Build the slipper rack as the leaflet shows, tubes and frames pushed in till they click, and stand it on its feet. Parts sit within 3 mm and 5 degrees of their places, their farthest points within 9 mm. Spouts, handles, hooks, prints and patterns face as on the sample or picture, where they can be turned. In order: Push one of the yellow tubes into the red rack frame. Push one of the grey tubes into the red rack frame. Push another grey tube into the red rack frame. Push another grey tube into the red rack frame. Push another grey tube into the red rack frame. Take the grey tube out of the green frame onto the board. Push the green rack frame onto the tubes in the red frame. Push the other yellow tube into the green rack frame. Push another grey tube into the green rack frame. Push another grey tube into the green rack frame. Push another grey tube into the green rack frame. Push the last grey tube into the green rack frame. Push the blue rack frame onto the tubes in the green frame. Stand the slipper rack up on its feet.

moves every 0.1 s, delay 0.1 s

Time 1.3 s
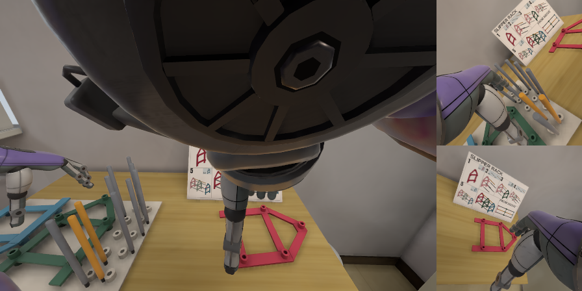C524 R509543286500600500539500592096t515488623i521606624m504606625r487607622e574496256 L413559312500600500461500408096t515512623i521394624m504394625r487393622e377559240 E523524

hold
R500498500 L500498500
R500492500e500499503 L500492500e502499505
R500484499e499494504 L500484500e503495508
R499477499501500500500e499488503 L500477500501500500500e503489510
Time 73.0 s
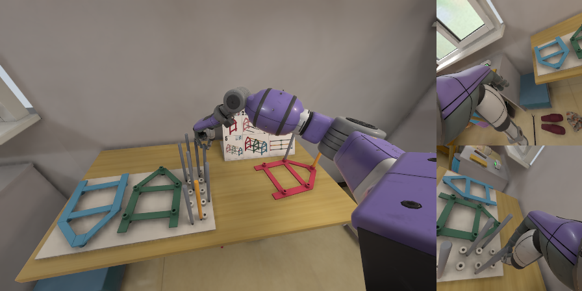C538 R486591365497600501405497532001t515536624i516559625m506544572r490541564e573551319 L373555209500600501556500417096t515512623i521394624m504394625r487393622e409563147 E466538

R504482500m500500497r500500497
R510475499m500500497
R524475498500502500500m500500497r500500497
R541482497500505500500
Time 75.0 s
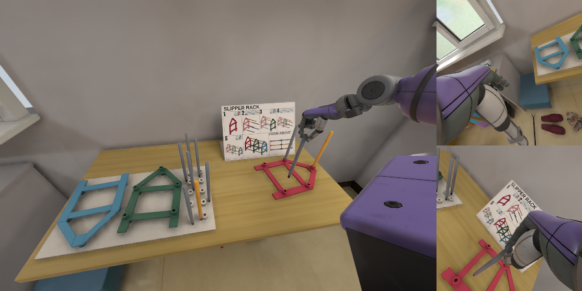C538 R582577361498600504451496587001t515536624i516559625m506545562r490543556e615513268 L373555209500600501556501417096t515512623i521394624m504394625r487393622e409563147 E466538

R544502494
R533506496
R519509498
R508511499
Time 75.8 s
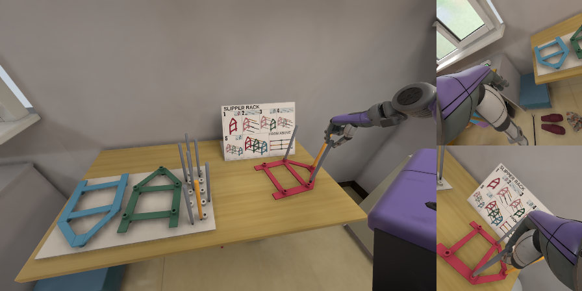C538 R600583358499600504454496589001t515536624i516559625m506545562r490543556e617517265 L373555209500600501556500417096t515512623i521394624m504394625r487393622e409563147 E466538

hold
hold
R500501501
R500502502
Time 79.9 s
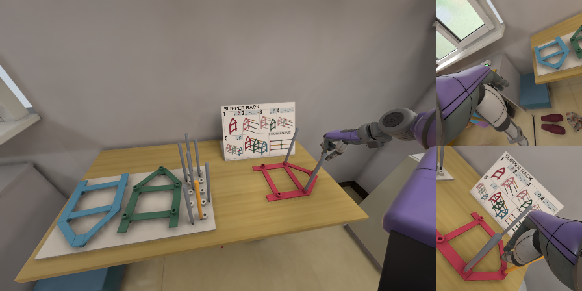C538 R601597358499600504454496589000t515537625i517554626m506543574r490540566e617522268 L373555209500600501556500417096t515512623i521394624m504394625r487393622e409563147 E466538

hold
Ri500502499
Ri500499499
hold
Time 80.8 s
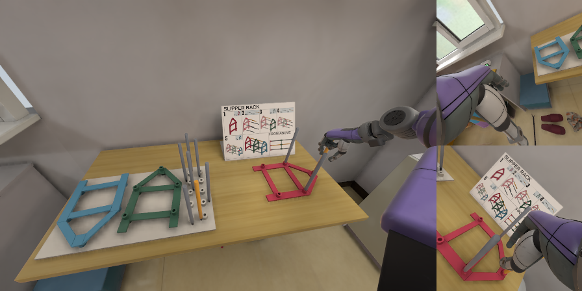C538 R601594358499600504454496589011t515528625i515565625m507543574r490540566e617521267 L373555209500600501556500417096t515512623i521394624m504394625r487393622e409563147 E466538

R488468498500499500500
R472471497500496500500
R458481496500494500500
R448493495500493500500
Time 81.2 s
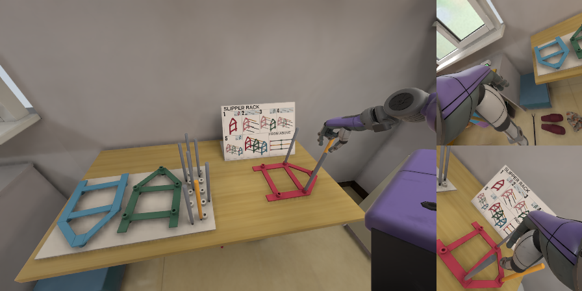C538 R593583357499600504451496587011t515528625i515565625m507543574r490540566e617516265 L373555209500600501556500417096t515512623i521394624m504394625r487393622e409563147 E466538

R445502494499492500500
R443505494499490501500
R445503494500489501500
R445500494500489501500
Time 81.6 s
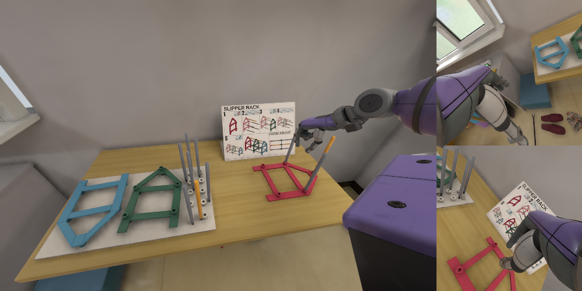C538 R567584354498600503439496579011t515528625i515565625m507543574r490540566e614513271 L373555209500600500556500417096t515512623i521394624m504394625r487393622e409563147 E466538

R445497493500489500500
R444495493500489500500
R445494493500489501500
R445494493500488501500
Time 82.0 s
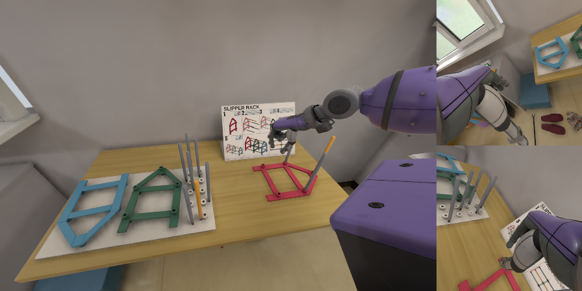C538 R545582351498600503427496568011t515528625i515565625m507543574r490540566e612515281 L373555209500600501556500417096t515512623i521394624m504394625r487393622e409563147 E466538

R445494492500488500500
R446495491500489500500
R446496489500490501500
R445497488500490501500
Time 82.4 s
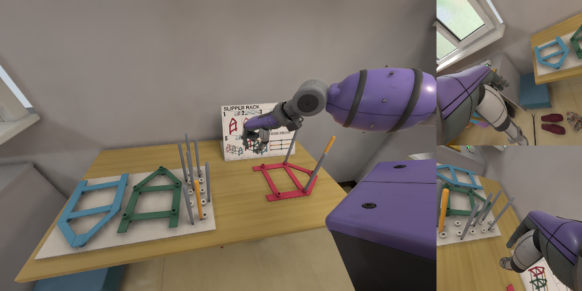C538 R521580347497600502417496556011t515528625i515565625m507543574r490540566e606526294 L373555209500600501556500417096t515512623i521394624m504394625r487393622e409563147 E466538

R447497487500491500500
R445498486500492500500
R449501487500493500500e464532532
R456504489500495500500
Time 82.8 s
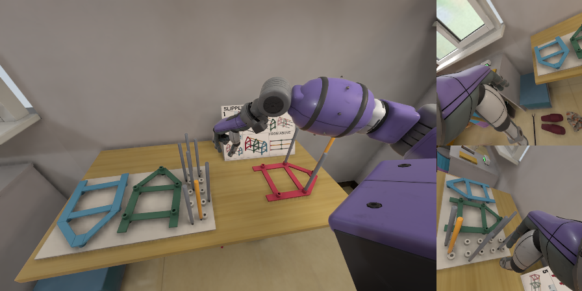C538 R502579342497600502412496546011t515528625i515565625m507543574r490540566e597538305 L373555209500600500556500417096t515512623i521394624m504394625r487393622e409563147 E466538

R467507492
R481511495500499501500
R494510498
R499506499
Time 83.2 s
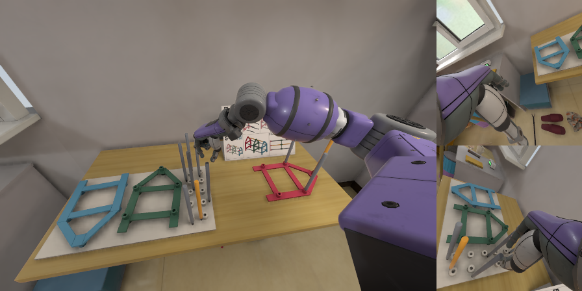C538 R490583339496600502410496543011t515528625i515565625m507543574r490540566e586547312 L373555209500600501556500417096t515512623i521394624m504394625r487393622e409563147 E466538

hold
R500501500
hold
hold
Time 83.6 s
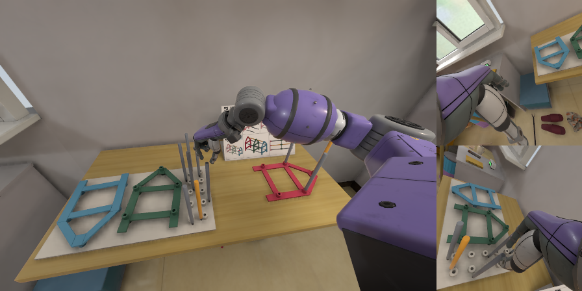C538 R490583339496600502410496543011t515528625i515565625m507543574r490540566e586547312 L373555209500600501556500417096t515512623i521394624m504394625r487393622e409563147 E466538

R501503500
R501507500
R501513500500500499500
R500515501
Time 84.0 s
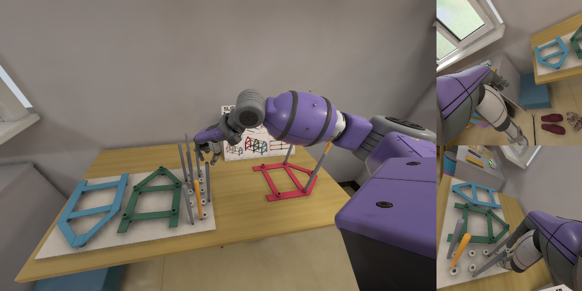C538 R490586339497600502410496543011t515528625i515565625m507543574r490540566e586548312 L373555209500600501556500417096t515512623i521394624m504394625r487393622e409563147 E466538

R500515500
R500510500
R500505500
hold
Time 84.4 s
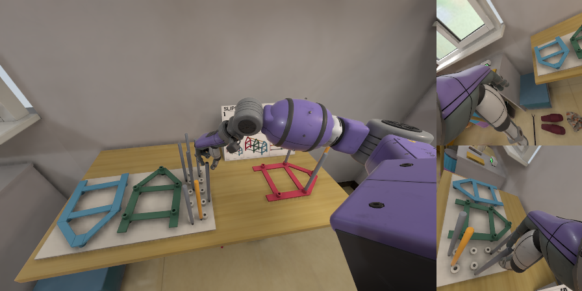C538 R490590339497600502410497543011t515528625i515565625m507543574r490540566e586549312 L373555209500600501556500417096t515512623i521394624m504394625r487393622e409563147 E466538

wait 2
Rt500506500i500495500
hold
Rt500506500i500495500
Rt500506500i500495500
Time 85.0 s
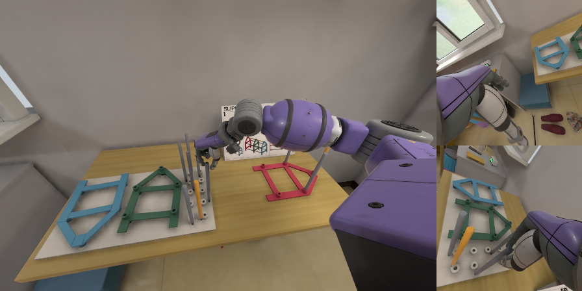C538 R490591339497600502410497543004t515533625i515561625m507543574r490540566e586549312 L373555209500600501556500417096t515512623i521394624m504394625r487393622e409563147 E466538

Rt500506500i500495500
Rt501503499i501497499r500500499
Rt501507497i501493497m500500499r500501498
R500501500t501511496i502489496m500500497r500500497
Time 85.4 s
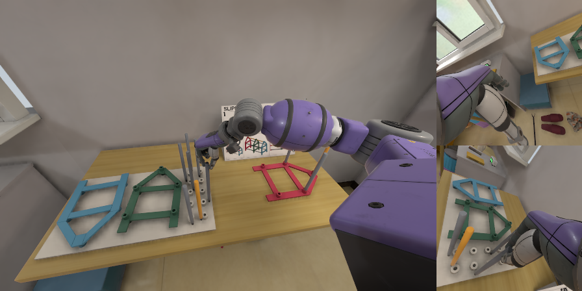C538 R490590339497600502410497543001t515535625i515560626m507543574r490540566e586549312 L373555209500600501556500417096t515512623i521394624m504394625r487393622e409563147 E466538

R500497500t501512496i502489496r500500497
R500491500t501512496i502488496m500500497r500500497
R500481500m500500497r500500497
R501471501m500500497r500500497
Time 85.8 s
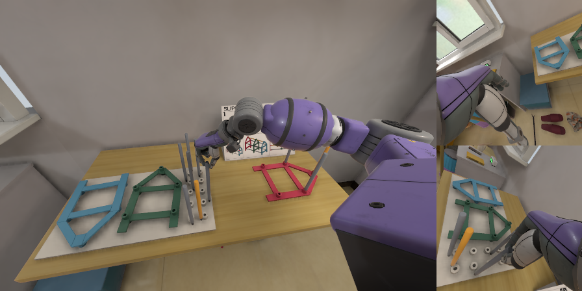C538 R490589339497600502410497543000t515535624i516558625m507543571r490540563e586549312 L373555209500600501556500417096t515512623i521394624m504394625r487393622e409563147 E466538

R507463506500502500500m500500497r500500497
R517461513500504500500
R529467521500507500500m500500497r500501497
R538480528500510500500
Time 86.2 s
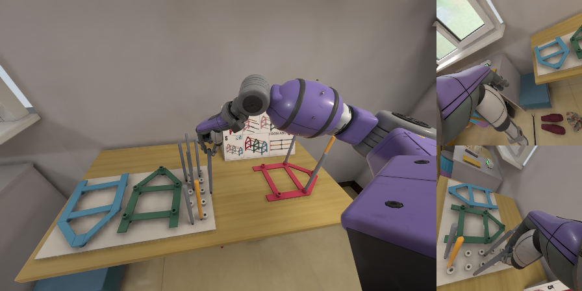C538 R495573343497600502412496547000t515536624i516558625m507544567r490540559e589542311 L373555209500600501556500417096t515512623i521394624m504394625r487393622e409563147 E466538

R542491531500511500500m500500497
R545496534500512500500m500500497r500501499
R545498534500513500500
R544498533500514500500m500501499r500501499
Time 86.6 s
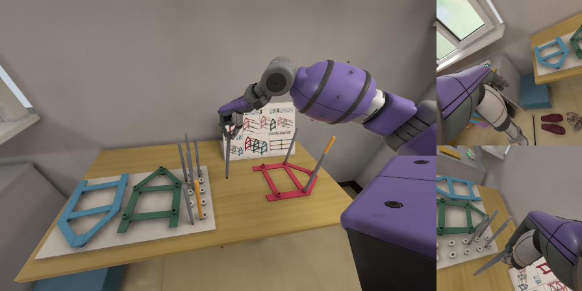C538 R513570356497600502420496560001t515536624i516558625m507544564r490542557e598536304 L373555209500600501556500417096t515512623i521394624m504394625r487393622e409563147 E466538

R545498534500515500500
R545498534500514500500
R544498533500513500500
R545498533501513500500
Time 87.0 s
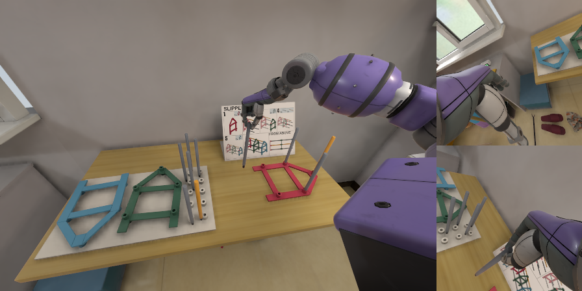C538 R531569370497600502434496575001t515536624i516559625m507545563r490542556e602532300 L373555209500600501556501417096t515512623i521394624m504394625r487393622e409563147 E466538

R545499533501513500500
R544500533500512500500
R541507531500510499500
R535518526500507499500
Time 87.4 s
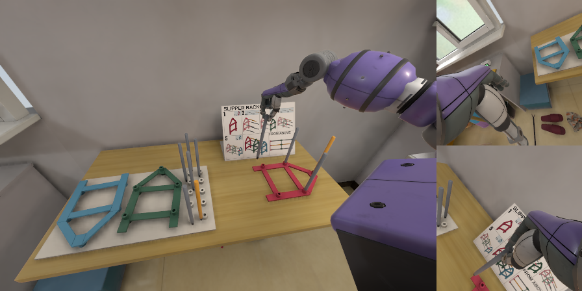C538 R547568383497600503447496585001t515536624i516559625m507545563r490542556e602531299 L373555209500600501556501417096t515512623i521394624m504394625r487393622e409563147 E466538

R524525518501504500500
R513525510501502500500
R505521503
R500516500
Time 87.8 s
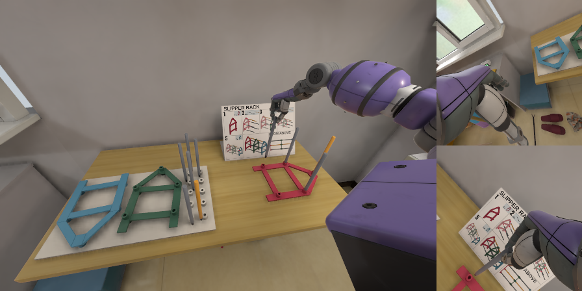C538 R558577391497600503453496588001t515536624i516559625m507545563r490542556e601533300 L373555209500600501556500417096t515512623i521394624m504394625r487393622e409563147 E466538

R499512500
R499510500
R500508500
hold
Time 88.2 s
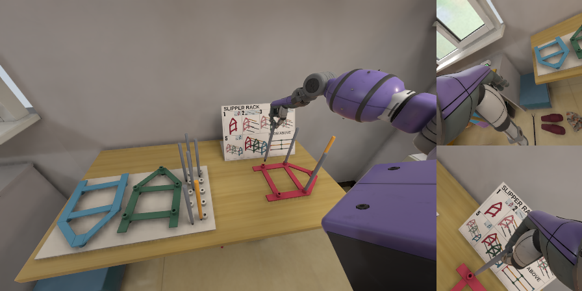C538 R558583391498600504453496588001t515536624i516559625m507545563r490542556e601534300 L373555209500600501556500417096t515512623i521394624m504394625r487393622e409563147 E466538

hold
hold
R499500499
R498501498
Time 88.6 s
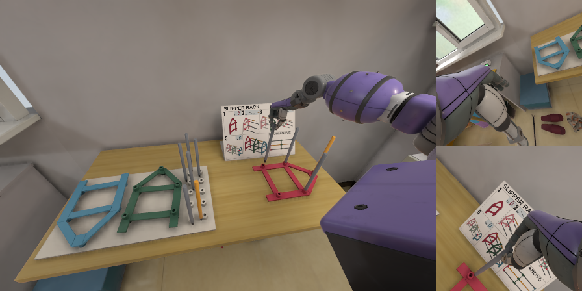C538 R558584391498600504453496588001t515536624i516559625m507545563r490542556e601534300 L373555209500600501556500417096t515512623i521394624m504394625r487393622e409563147 E466538

R497503497
R497503496
R497503497
R498503498t503511496m500501499r500501500
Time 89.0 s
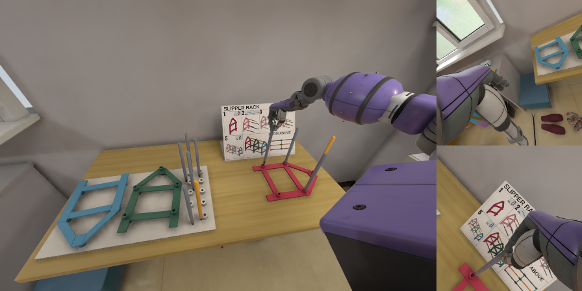C538 R557585390498600504453496588001t515536624i516559625m507545563r490542556e602533300 L373555209500600501556500417096t515512623i521394624m504394625r487393622e409563147 E466538

R498504499
R499504499
R500505499
R500505500
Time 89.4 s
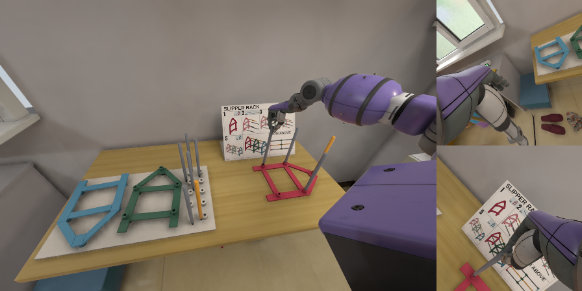C538 R557586389498600504453496588001t516535624i516558625m507546562r490543556e602533300 L373555209500600501556500417096t515512623i521394624m504394625r487393622e409563147 E466538

R500506500
R500500500
Rt500511497
hold
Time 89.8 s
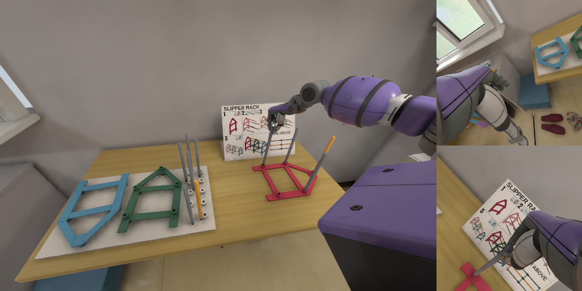C538 R557587389498600504453496588001t517536624i516558625m507546562r490543556e602533300 L373555209500600501556500417096t515512623i521394624m504394625r487393622e409563147 E466538

hold
hold
hold
R500498500
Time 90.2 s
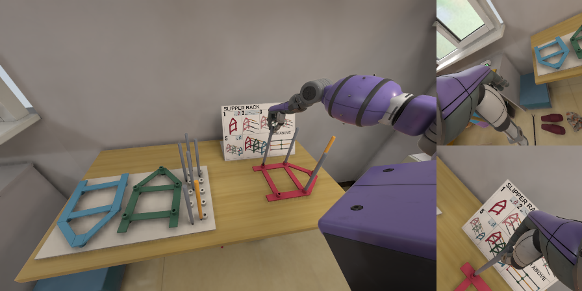C538 R557587389498600504453496588001t516535624i516558625m507546562r490543556e602533300 L373555209500600501556500417096t515512623i521394624m504394625r487393622e409563147 E466538

R500496500
R500495500
R500496500
hold
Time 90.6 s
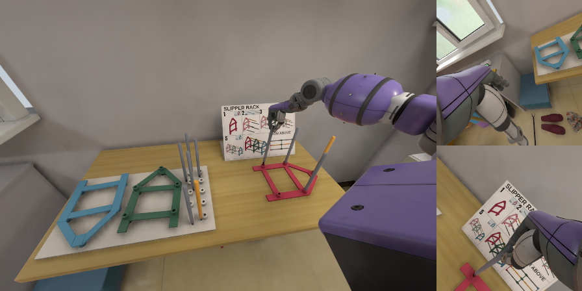C538 R557585389498600504453496588001t516535624i516558625m507546562r490543556e602533300 L373555209500600501556500417096t515512623i521394624m504394625r487393622e409563147 E466538

R500499500
hold
hold
R500501499
R500502498
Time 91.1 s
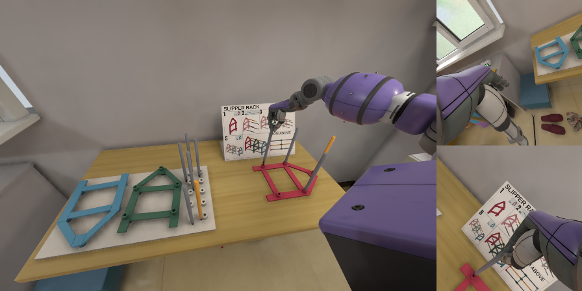C538 R557585389498600504453496588001t516535624i516558625m507546562r490543556e602533300 L373555209500600501556500417096t515512623i521394624m504394625r487393622e409563147 E466538

R500503498
R500503499
R500503500
R500504500
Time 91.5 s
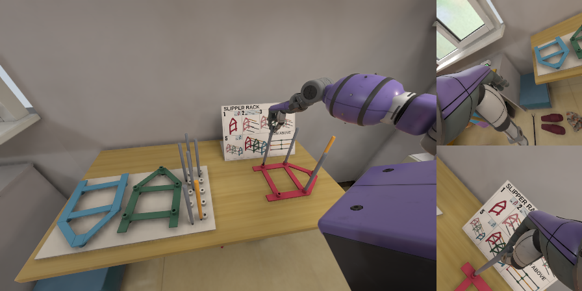C538 R557586388498600504453496588001t516535624i516558625m507546562r490543556e602533299 L373555209500600501556500417096t515512623i521394624m504394625r487393622e409563147 E466538

R500505500
R500505500
R500506500
R499506500
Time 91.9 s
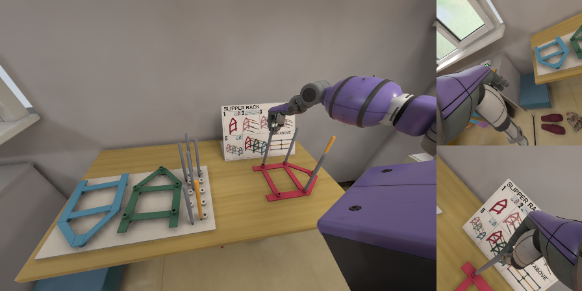C538 R557588388498600504453496588001t516535624i516558625m507546562r490543556e602533299 L373555209500600501556500417096t515512623i521394624m504394625r487393622e409563147 E466538

R499506500
R499505500
R500504500
hold
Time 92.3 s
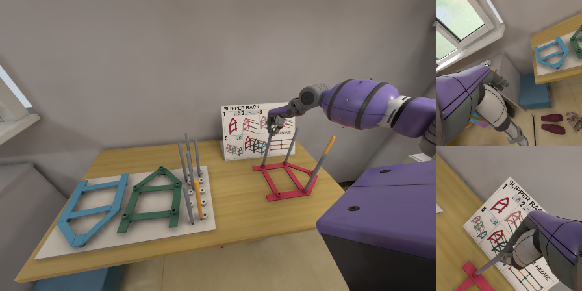C538 R556590388498600504453496588001t516535624i516558625m507546562r490543556e602534300 L373555209500600501556500417096t515512623i521394624m504394625r487393622e409563147 E466538

hold
hold
R500501500t500518494i503481493m500499501
R500504499t501527489i505473487
R500506499
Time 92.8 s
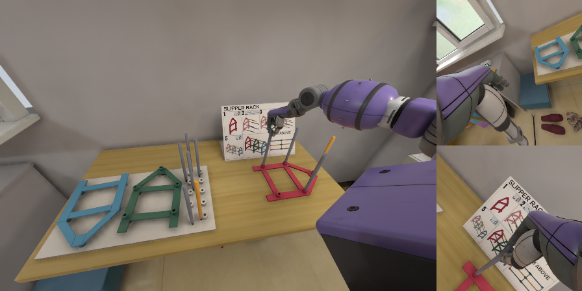C538 R557591388498600504453496588000t515536624i516558625m507545563r490543556e602534300 L373555209500600501556500417096t515512623i521394624m504394625r487393622e409563147 E466538

R500506499t503527488i506472486
R501508499
R501510499
R501511499
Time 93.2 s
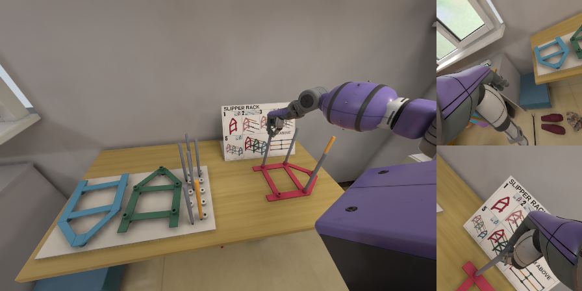C538 R557592389497600505453495588000t513537624i516558625m507544563r490543556e602534300 L373555209500600501556500417096t515512623i521394624m504394625r487393622e409563147 E466538

R501513498
R501515498
R502516499
R502516498t507526489m500501499
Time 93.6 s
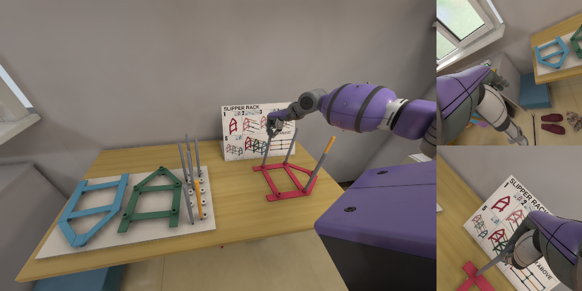C538 R557594389497600505453494588000t512537623i516558625m507545563r490543556e602534300 L373555209500600501556500417096t515512623i521394624m504394625r487393622e409563147 E466538

R502516498
R502516498
R502517497
R500509499t506521490i504481490
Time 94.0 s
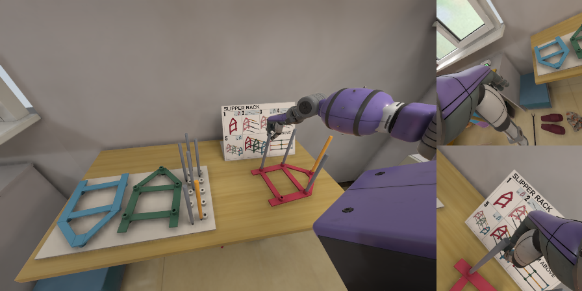C538 R557598388498600504453496588000t512543622i517550623m507545562r490543556e602535300 L373555209500600501556500417096t515512623i521394624m504394625r487393622e409563147 E466538

R500505499t506521490
R500504499t503498503i499504503m499498512r500497510
Rt503499503i499503503
Rt503500502i500501502
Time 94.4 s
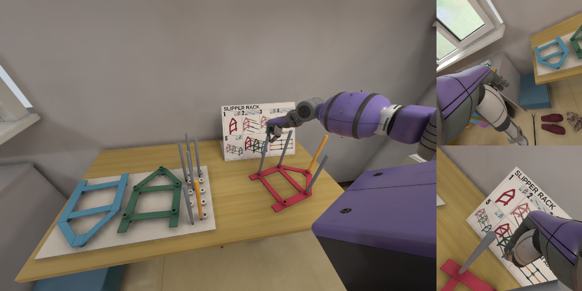C538 R557600387498600504453496588000t513541624i516554625m506543571r490540563e602535300 L373555209500600501556501417096t515512623i521394624m504394625r487393622e409563147 E466538

R500500500t502495500i500503500m500500502 L500500500
Rt502490500i499509500m500500501
Rt501488500i498511500
hold
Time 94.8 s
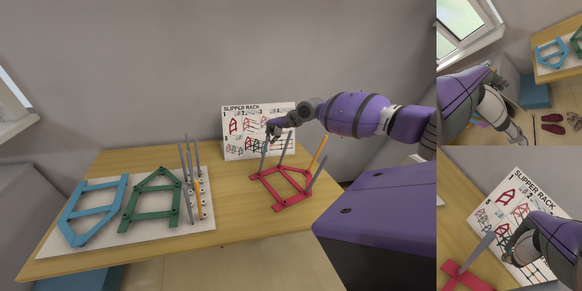C538 R557600387498600504453496588004t515533625i516561626m506543574r490540566e602535300 L373555209500600501556500417096t515512623i521394624m504394625r487393622e409563147 E466538

hold
hold
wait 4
R500499500
R500494500
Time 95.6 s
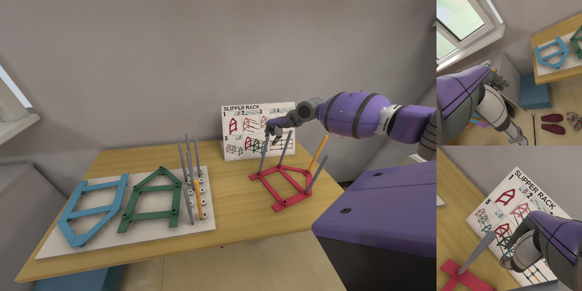C538 R557600387498600504453496588010t515529625i515564626m506543575r490540566e602535300 L373555209500600501556500417096t515512623i521394624m504394625r487393622e409563147 E466538

R499488499
R492482496
R482479492500499500500
R468483486500496500500
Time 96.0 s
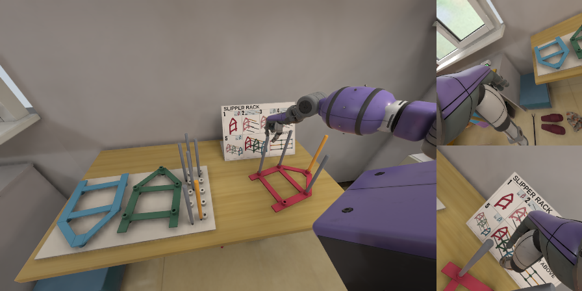C538 R555595386498600504453495588010t515529625i515564626m506543575r490540566e602534299 L373555209500600501556500417096t515512623i521394624m504394625r487393622e409563147 E466538

R456488482500494500500
R448492481499491500500
R446492484499490500500
R445492489500489500500
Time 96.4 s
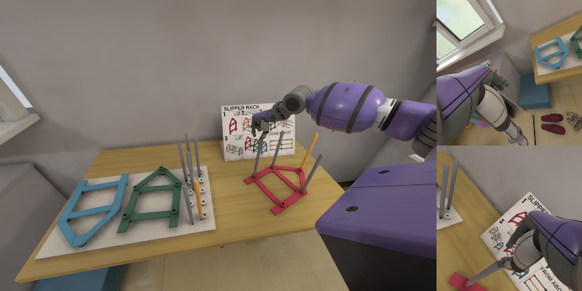C538 R534589378498600503443496582010t515528625i515564626m506543575r490540566e599538302 L373555209500600501556500417096t515512623i521394624m504394625r487393622e409563147 E466538

R445492494500489500500
R444491498500488500500
R444490499500488500500
R446490498500489500500e463515523
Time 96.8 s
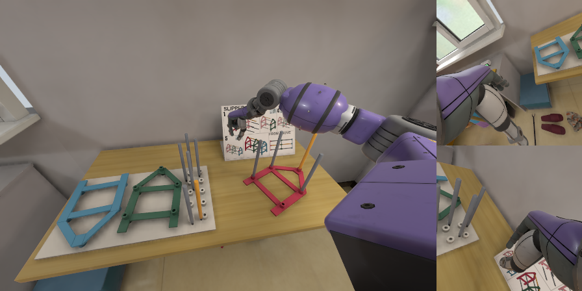C538 R511585377497600503430496572010t515528625i515564626m506543575r490540566e586548312 L373555209500600500556500417096t515512623i521394624m504394625r487393622e409563147 E466538

R445489496500490500500
R446488494500492500500
R446490492500493500500
R453495493500495500500
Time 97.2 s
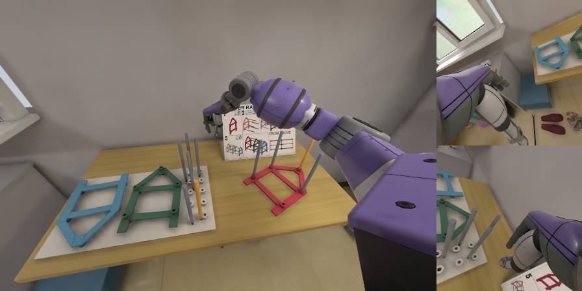C538 R491581375497600502422497563010t515528625i515564626m506543575r490540566e574551318 L373554209500600501556500417096t515512623i521394624m504394625r487393622e409563147 E466538

R461499494
R476506496
R489510498
R498508500
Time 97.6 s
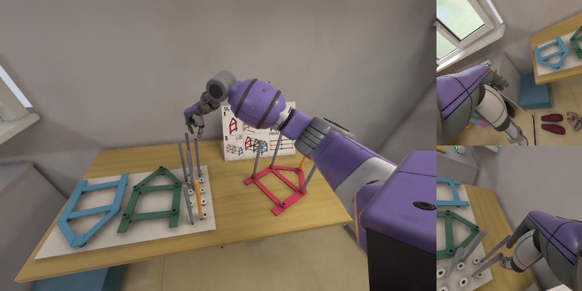C538 R477582372497600502420497561010t515528625i515564626m506543575r490540566e561554322 L373555209500600501556500417096t515512623i521394624m504394625r487393622e409563147 E466538

hold
hold
hold
R500504500
R500508500501499501500
